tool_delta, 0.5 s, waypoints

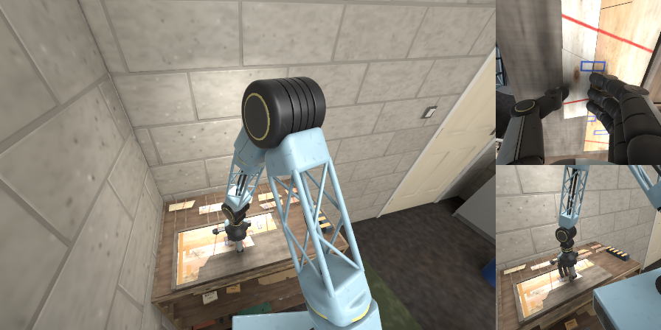R -52 835 479, -2 100 7, -24 -7 97, 33, tips 0 -30 176, 30 28 178, 0 27 178, -30 28 178. Base. Camera 886, 0 61 79, 100 0 0

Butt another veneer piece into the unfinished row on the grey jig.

R502507499500500500501t500499500i500500500m500500500r500500500
